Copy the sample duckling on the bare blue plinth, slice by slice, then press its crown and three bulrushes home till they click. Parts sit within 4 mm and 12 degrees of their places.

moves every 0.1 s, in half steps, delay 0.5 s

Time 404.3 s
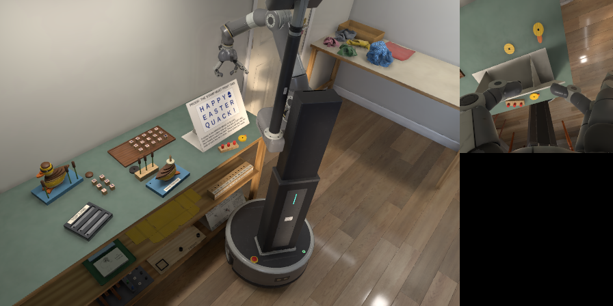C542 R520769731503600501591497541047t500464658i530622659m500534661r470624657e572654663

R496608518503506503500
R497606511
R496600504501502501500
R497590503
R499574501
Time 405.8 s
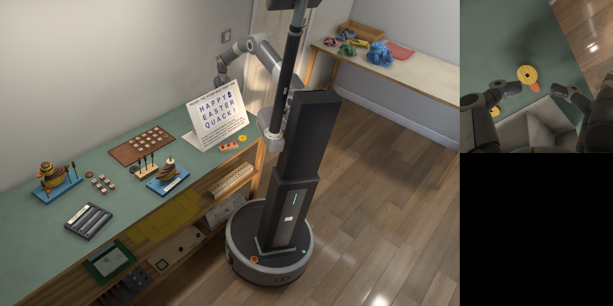C542 R516828755503600500598497518047t500464658i530622659m500534661r470624657e556698690

R480540486
R493532496
R500526500
R501524499
R500520500
R500514500
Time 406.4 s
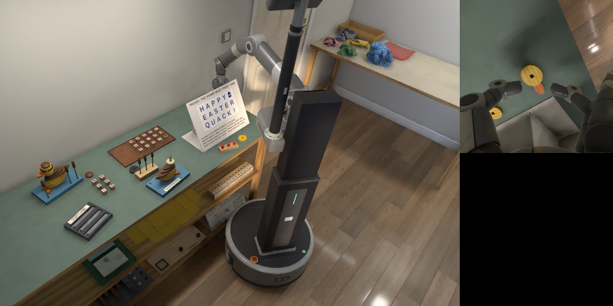C542 R513832753503600501598497518047t500464658i530622659m500534661r470624657e554700690

R500508500
hold
hold
Rt500503500i500502498m500497500
Rt500504500m500496500
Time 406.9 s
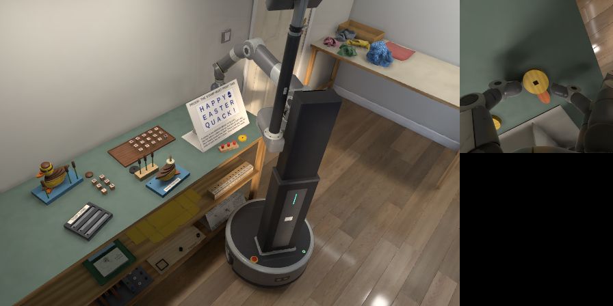C542 R512840752503600501598497518047t500464658i530622659m500534661r470624657e553705691

Rm500495500
Rt500506500i500503497m500494500
Rt500506500m500494500
Rt500502499i500503497m500497499r500500501
Rt500503498i500500499m500495497r500496504
Ri500496503r500493506
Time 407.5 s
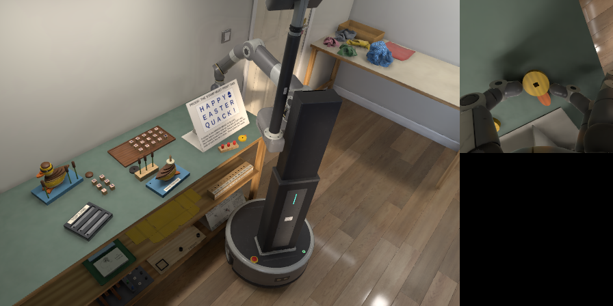C542 R512841752502600501598497518043t500465658i530622660m500532661r470624657e553706691

Ri500495504r500493506
Ri500496503r500492506
Ri500498501r500492506
Rr500492506
Ri500501499r500492505
